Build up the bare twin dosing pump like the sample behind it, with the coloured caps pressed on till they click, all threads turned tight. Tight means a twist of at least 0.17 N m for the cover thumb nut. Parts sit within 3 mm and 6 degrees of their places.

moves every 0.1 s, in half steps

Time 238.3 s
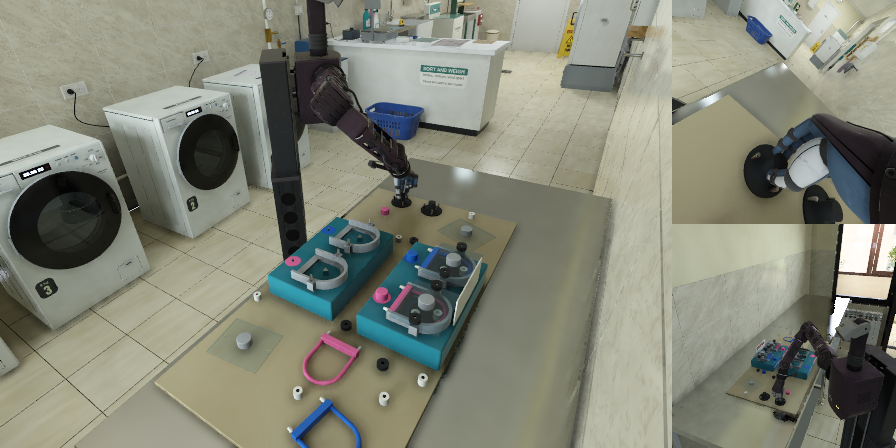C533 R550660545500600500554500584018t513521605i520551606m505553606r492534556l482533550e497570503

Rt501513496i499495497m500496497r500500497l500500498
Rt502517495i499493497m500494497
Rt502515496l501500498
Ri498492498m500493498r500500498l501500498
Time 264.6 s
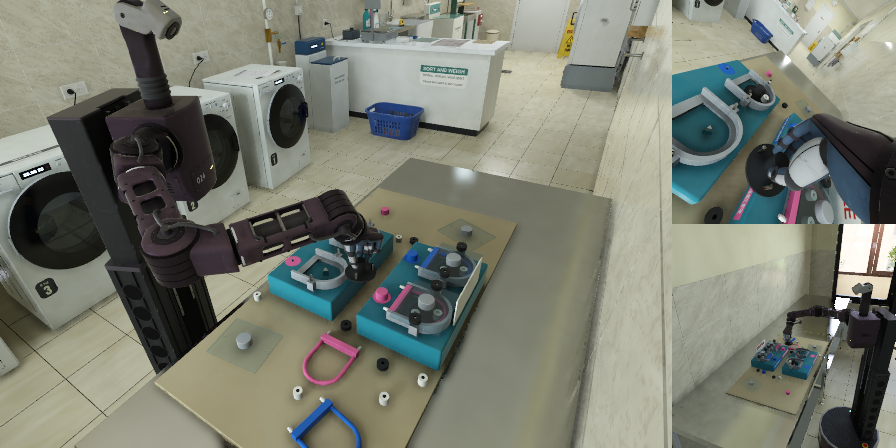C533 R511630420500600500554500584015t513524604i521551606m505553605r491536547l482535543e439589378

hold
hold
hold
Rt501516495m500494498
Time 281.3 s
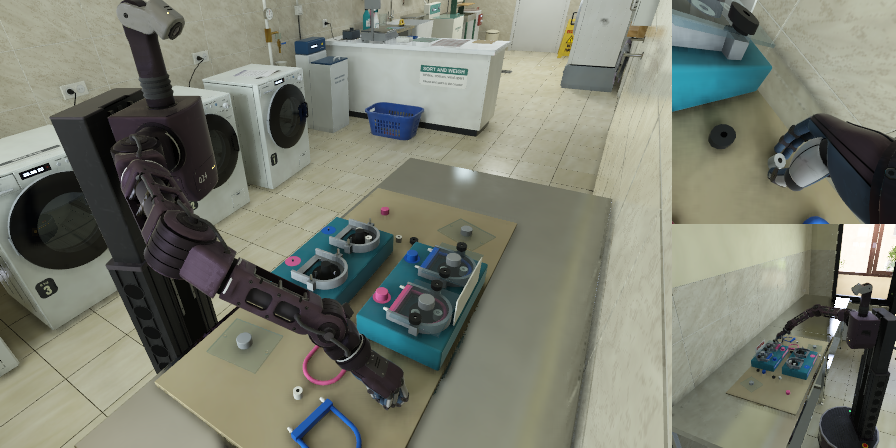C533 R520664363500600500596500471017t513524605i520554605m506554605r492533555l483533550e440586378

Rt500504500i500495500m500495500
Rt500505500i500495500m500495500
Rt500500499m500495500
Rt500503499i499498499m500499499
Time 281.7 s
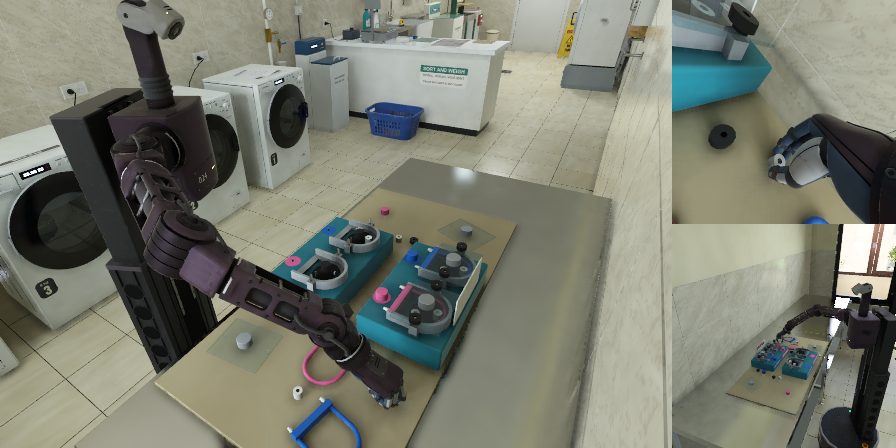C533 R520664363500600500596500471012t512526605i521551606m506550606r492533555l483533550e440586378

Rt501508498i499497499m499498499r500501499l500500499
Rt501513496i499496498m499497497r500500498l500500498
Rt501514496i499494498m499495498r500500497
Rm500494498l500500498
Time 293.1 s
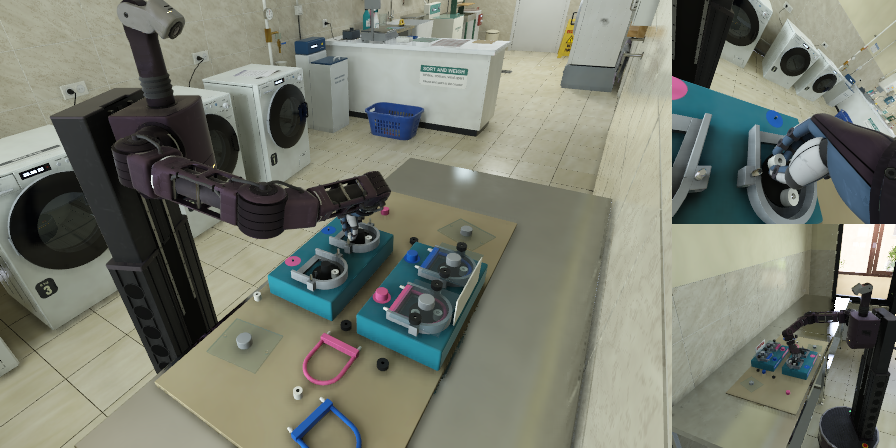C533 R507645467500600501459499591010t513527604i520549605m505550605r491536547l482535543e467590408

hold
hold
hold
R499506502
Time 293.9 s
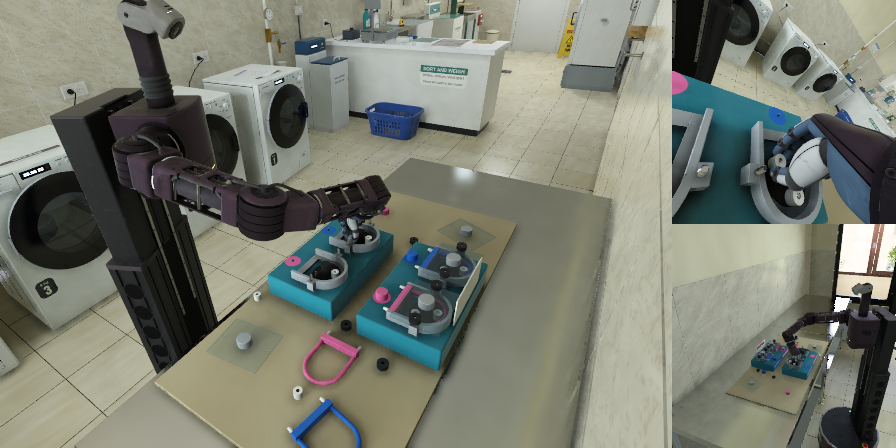C533 R507648467500600500459499591013t511525604i520550605m505552605r491536547l482535543e467591409

Rt500496500i500504500m500504500
hold
Rt501499500i500505500m500503500r500500501l500499502
Ri500503500r500499503
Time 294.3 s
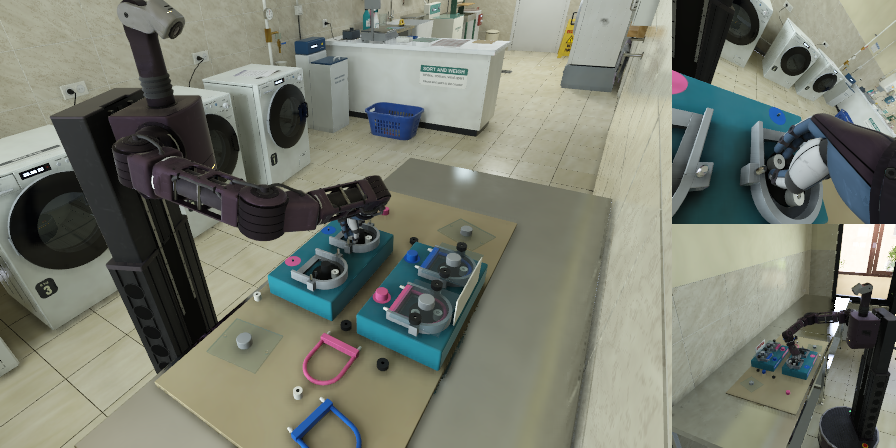C533 R507648467500600500459500591020t512522604i520555605m505556605r491536548l481535544e467591409

Rr501497504l501498505
Rr500499505l500499502
R498484501t501496500i500504500m500504500l501498503
R498456499r500501503l501499502
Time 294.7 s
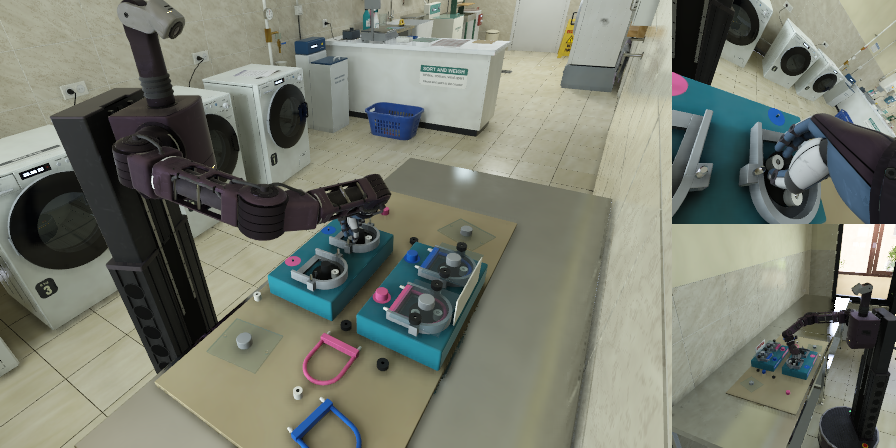C533 R507646467500600500459500591024t512521604i520558605m505558605r491534553l482533548e467591409

R494432477500518500500r500500502e488458462
R488424441499548502500r500500502l500500501e457448418
R483438405499572504500l500500501e429456391
R479464383500582506500e410470388
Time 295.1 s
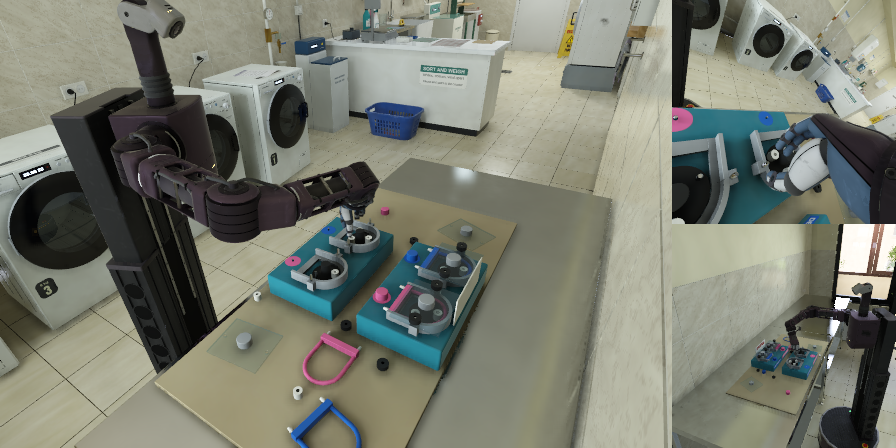C533 R504633453498600500494500600029t513519604i520560605m505560605r492534555l482532549e459582394

R479488375502586508500e397480395
R479498375502588508500
R478500373502588508500
R478500371502588508500
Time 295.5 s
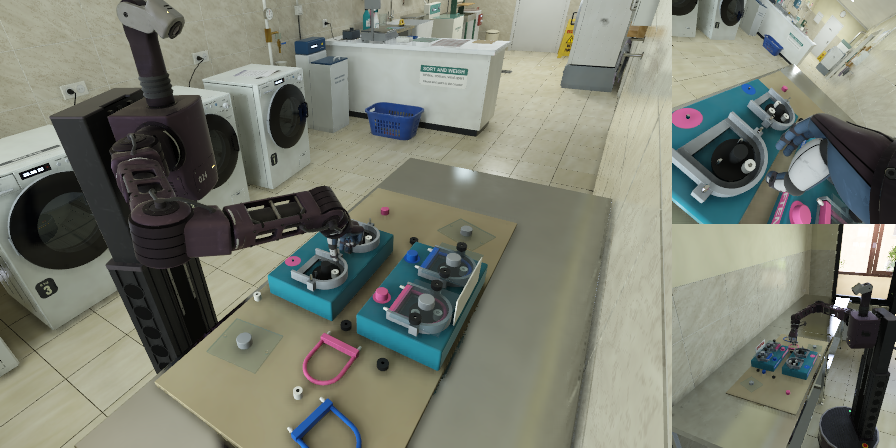C533 R501632430495600504546499589029t513519604i520560605m505560605r492534555l482532549e437579376

R478500371503586505500
R478500373505586505500
R478500371505588505500
R478502373505586503500
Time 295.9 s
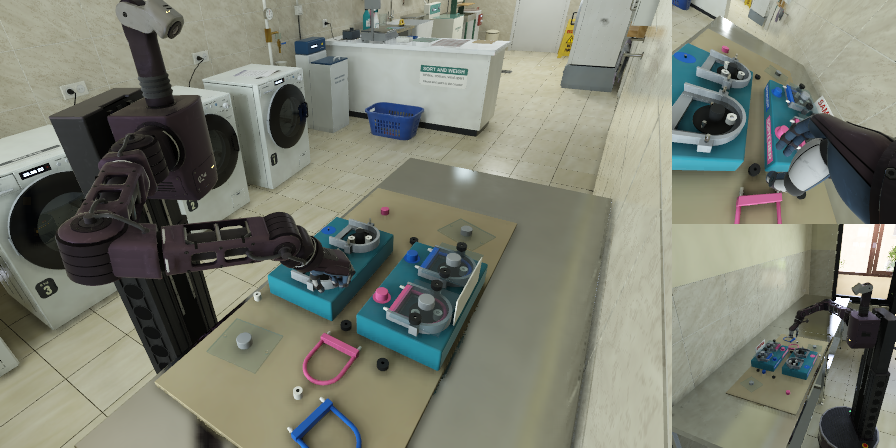C533 R496632403495599511589499546029t513519604i520560605m505560605r492534555l482532549e416579367

R478502373505586503500
R478500371507588502500
R478500373506588500500
R478502371506588498500
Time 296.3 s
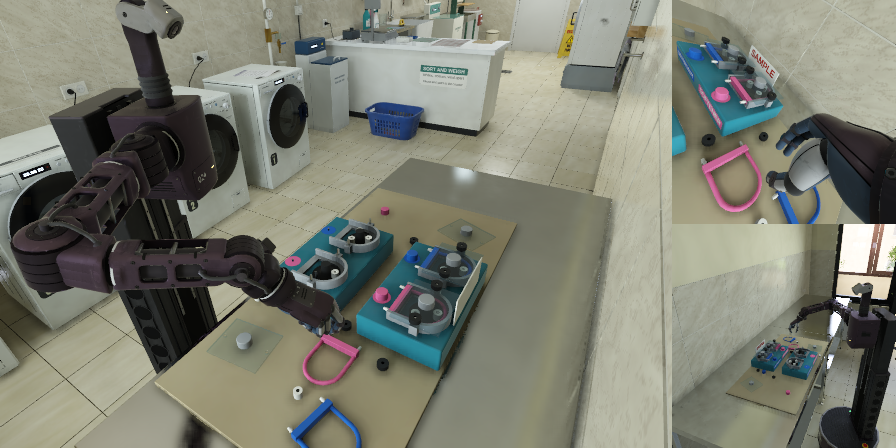C533 R491633374504599517598499479029t513519604i520560605m505560605r492534555l482532549e401580365

R478504382506582498500
R482506395504572499500
R487514423502558499500
R494524454501542498500
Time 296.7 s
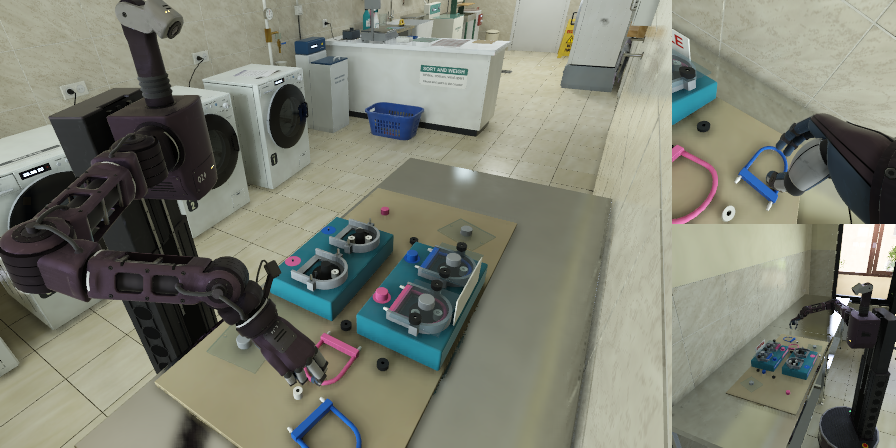C533 R487635354513598516578500437029t513519604i520560605m505560605r492534555l482532549e397580365

R497528480500526500500
R498524494
R501516502
hold
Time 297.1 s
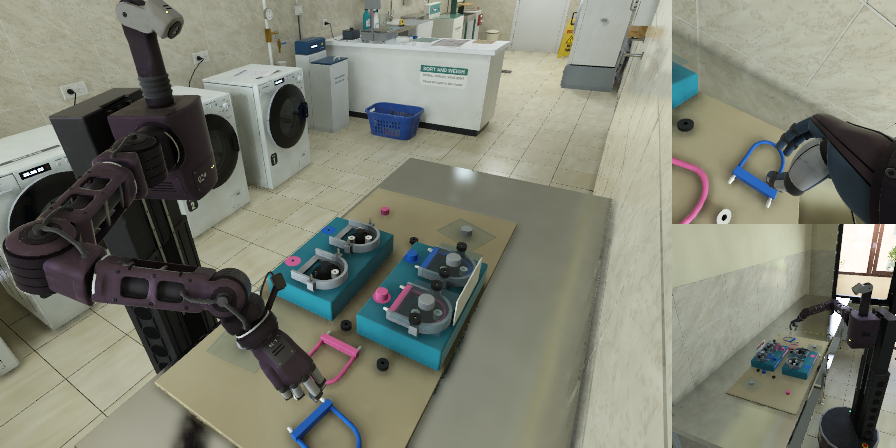C533 R487639353514598515573500431029t513519604i520560605m505560605r492534555l482532549e398581365

hold
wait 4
R502498501
hold
hold
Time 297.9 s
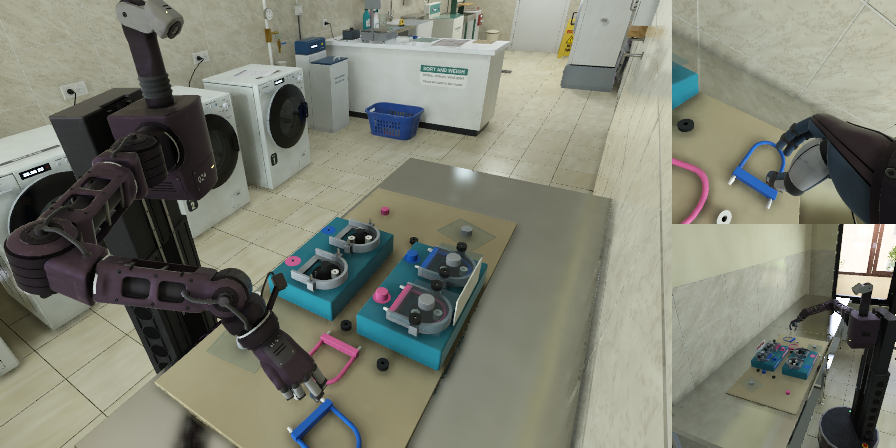C533 R488639353514598515573500431029t513519604i520560605m505560605r492534555l482532549e398581365

hold
R499522504
R499546504
R501560502500500500500
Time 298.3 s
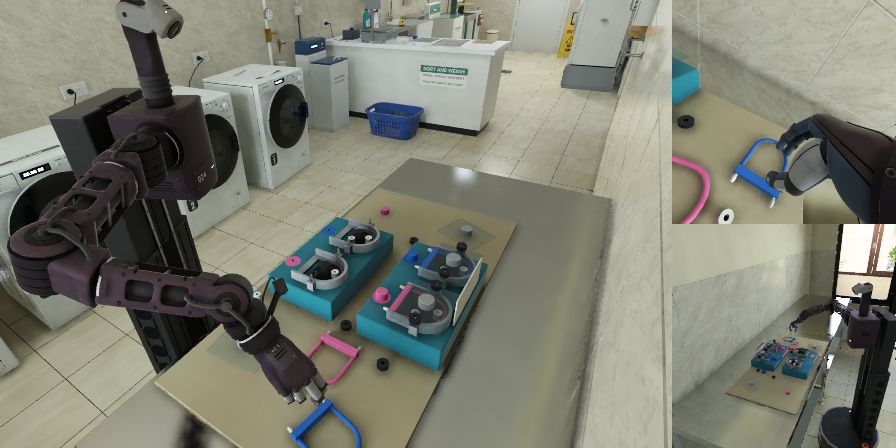C533 R488643353514598515573500431029t513519604i520560605m505560605r492534555l482532549e399582365

R501558502
R501558504
R499558502
R501558502
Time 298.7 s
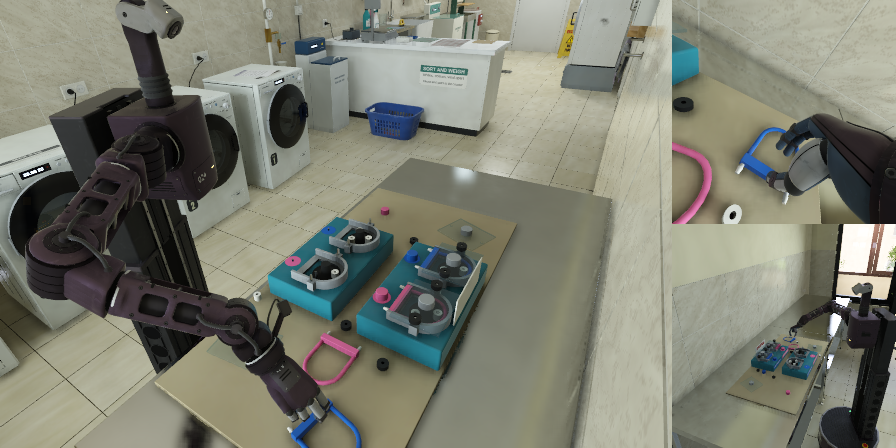C533 R488656353514598515573500431029t513519604i520560605m505560605r492534555l482532549e403584365

R501556502t500504500i500496500m500495500
R501542504
R499522502i500496500m500495500
R498508501t500503500i500495500m500495500
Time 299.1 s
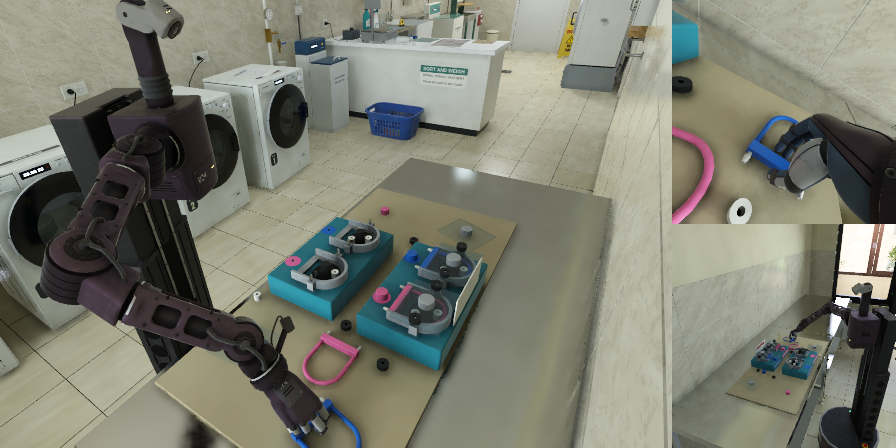C533 R488665353514598515573500432021t513522604i520556605m505556605r492534555l482532549e407587366

Rm500495500
Rt500503500i500495500m500495500
Ri500495500m500495500
Rt500503500i500495500m500495500
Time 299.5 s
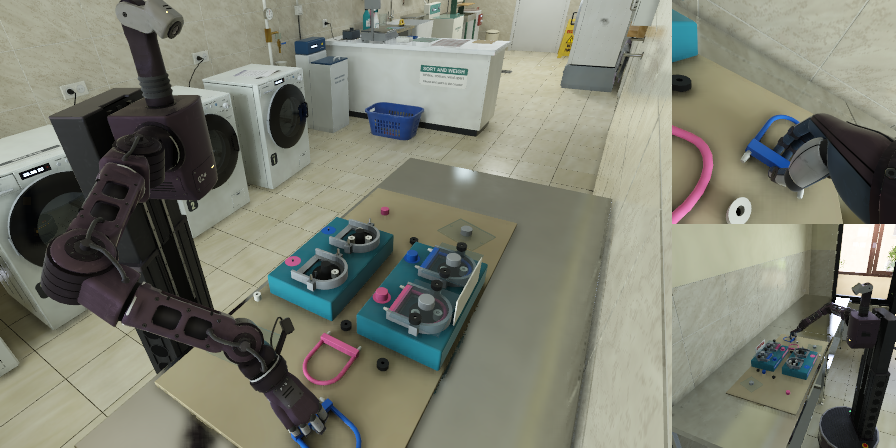C533 R488665353514598515573500431013t513525604i520551605m505551605r492534555l482532549e407587366

Ri500495500m500495500
Rt500501500i499499500m500498499
Rt500507498i499497499m500497498r500500499
Rt501513496i498495498m499495497r500500497l501500498
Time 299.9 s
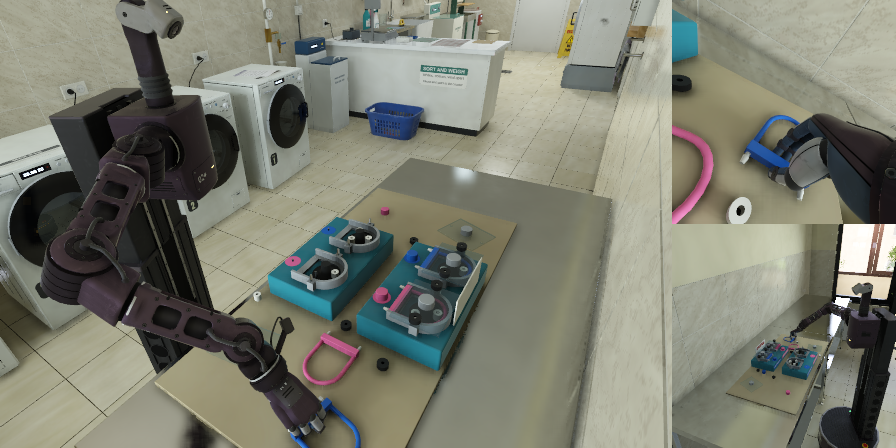C533 R488665353514598515573500431011t513525604i520548606m506549605r492534555l482532549e407587366

Rt501515495i499494497m499494497
Rt501515495i499493497m499492497
R501484504t501510497i499495498m500495498r500500498l501500498
R500456508r500500498
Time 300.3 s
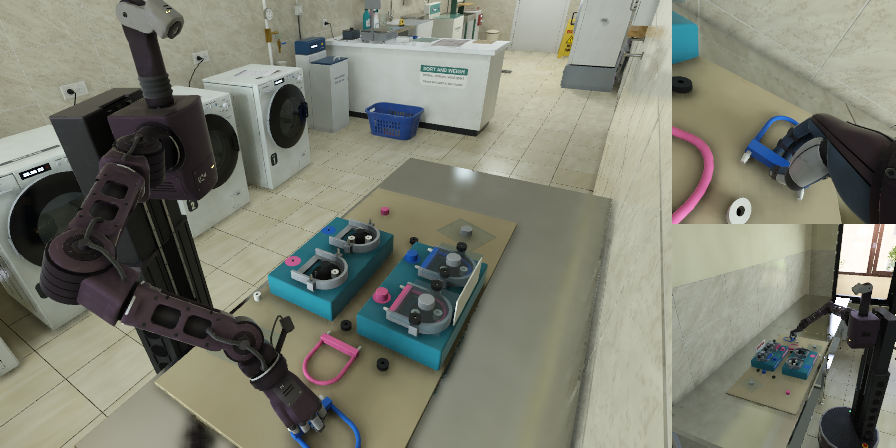C533 R488663353514598515573500431010t513526604i520548605m505548605r492534552l483532547e406587366

R502430531r500500498l500500498
R506420567500496500500r500500498l500500498
R509428601500494500500
R513448623500494500500t501512497i499493498m500494497r500500498l500501499
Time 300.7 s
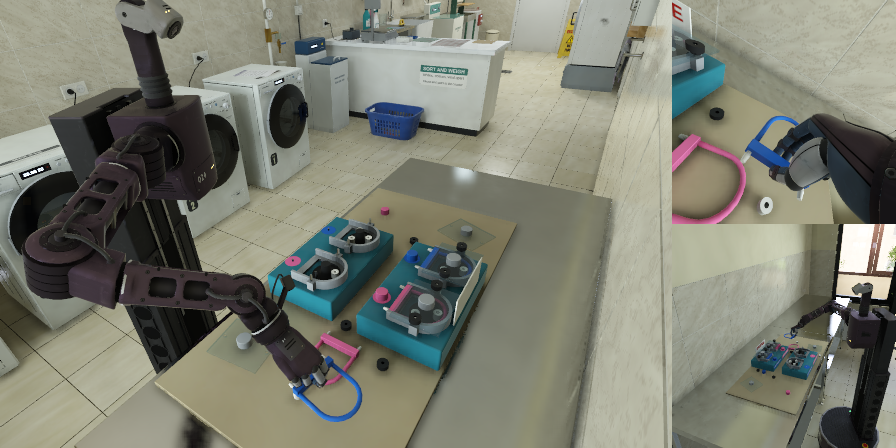C533 R489650364514598515574500433010t513526604i520548605m505548605r492534550l483532545e402583365

R513464633500494500500t501514496m500493497r500501498l500501499
R514472635502494499500e545500504
R514472635502494499500i499493497l500501499e558494507
R513472633500494500500r500501499
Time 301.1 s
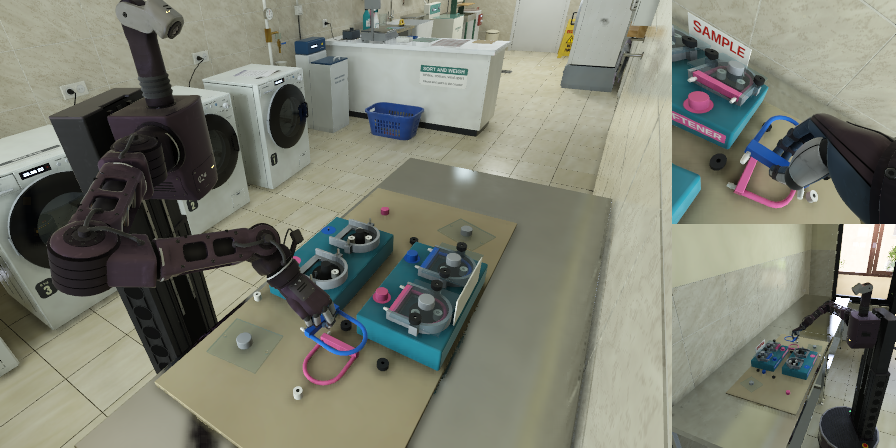C533 R492642394514598516577499436009t513526604i520548605m506548605r492535548l482534543e411583366

R513474633500494500500m499492496
R514474637501494502500
R514474635501494502500e604494540
R514474635502494499500e614466554
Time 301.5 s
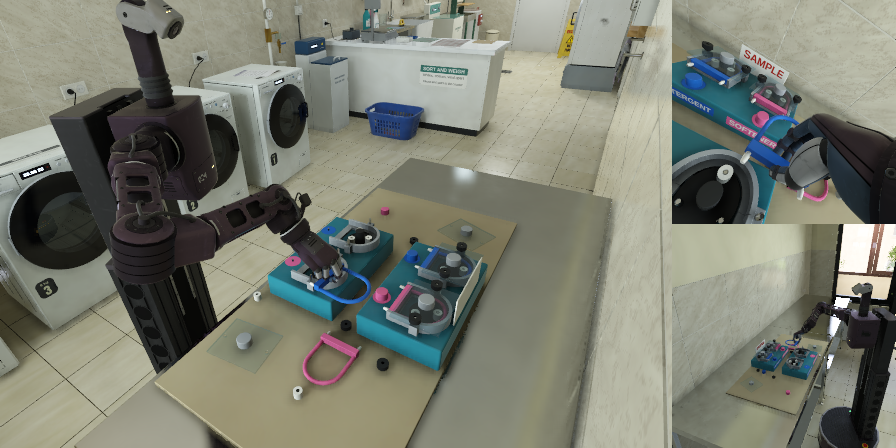C533 R495637421513598516579500439009t513526604i520548605m506548605r492535548l482534543e430583372

R513472633502494499500
R512472636500494500500e621410596
R511472634500494500500e609396613
R511470634498494501500e596394634
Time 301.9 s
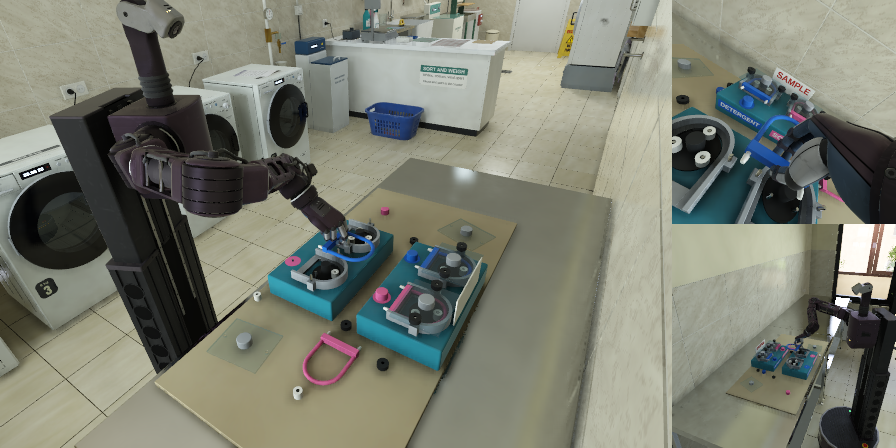C533 R498632448513598517582499442009t513526604i520548605m506548605r492535548l482534543e454567390

R510476636501494502500e575404646
R512480638500494500500e557410659
R509502618e540446640
R506532585500496500500e532496601
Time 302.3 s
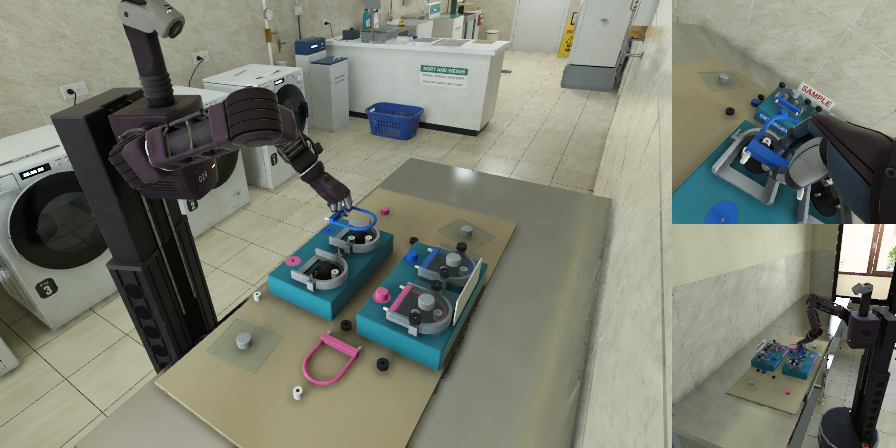C533 R501630471512598517583499445009t513526604i520548605m506548605r492535548l482534543e467551420

R503552549
R501554520502496499500
R498542507
R496528501t501510497i499496499m499495498r499501499l500501500
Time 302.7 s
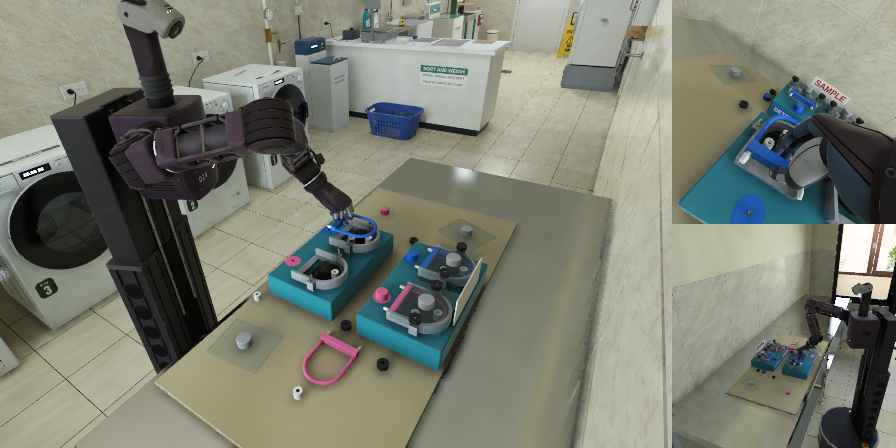C533 R501640477512598518584500446009t513526604i520548605m506548605r492535548l482534543e471558428

R498514501
R499506502i499495499
R499502502
hold
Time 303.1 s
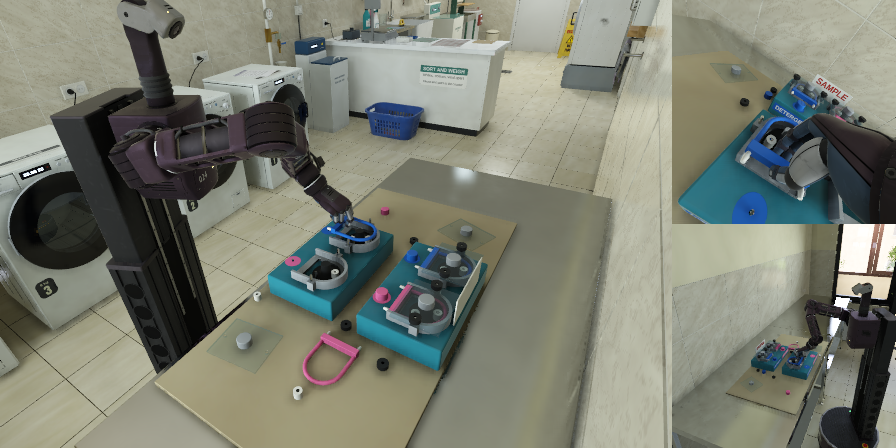C533 R501642477512598518584500447010t513526604i520549606m505549606r491536547l482535543e471560428

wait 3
R496498501
hold
hold
R498500501
hold
hold
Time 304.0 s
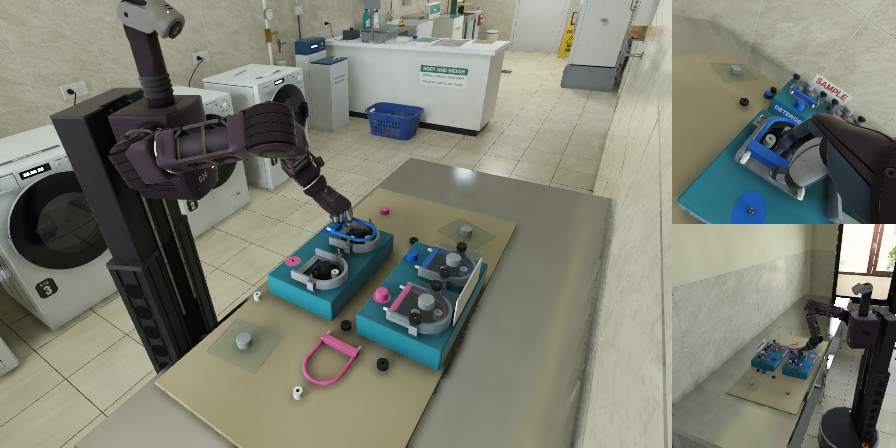C533 R501642477512598518585500447010t513526604i520549606m505549606r491536547l482535543e471560427

R499502502497500497500
R497506503496500493500
R497508503498500492500
R497508503
